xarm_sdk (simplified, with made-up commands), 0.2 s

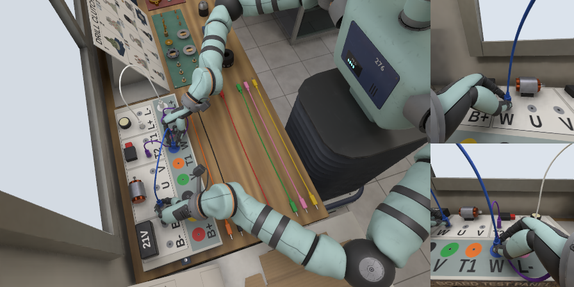R 616 -51 52, 23 65 -72, 94 -34 0, 0, tips 13 32 104, 14 49 106, 5 38 53. L 689 113 52, 38 -60 -71, -89 -44 -10, 0, tips 15 -33 104, 14 -50 107, 5 -38 53. Base. Camera 589 328 746, -11 -44 -89, -95 30 -3
right.set_servo_cartesian([615.7, -51.1, 52.2, 179.9, -43.7, 70.4])
right.set_gripper_position(0)
right.move_thumb(12.9, 31.9, 104.3)
right.move_index(14.0, 49.4, 106.2)
right.move_middle(5.4, 38.0, 53.1)
left.set_servo_cartesian([689.5, 112.7, 52.0, -172.0, -44.2, -69.2])
left.set_gripper_position(0)
left.move_thumb(14.8, -32.8, 103.7)
left.move_index(13.6, -50.1, 106.6)
left.move_middle(5.3, -37.7, 52.7)
base.move(0.0, 0.0, 0.0)

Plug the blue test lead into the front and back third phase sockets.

right.set_servo_cartesian([617.0, -49.1, 38.2, 180.7, -43.4, 70.0])
right.move_thumb(17.9, 67.8, 82.9)
right.move_index(21.5, 11.2, 80.9)
left.set_servo_cartesian([690.8, 110.7, 37.8, -172.9, -43.9, -68.6])
left.move_thumb(17.8, -65.8, 83.7)
left.move_index(21.6, -11.1, 80.6)
left.move_middle(5.2, -37.7, 52.5)
base.move(0.0, 0.1, 0.0)
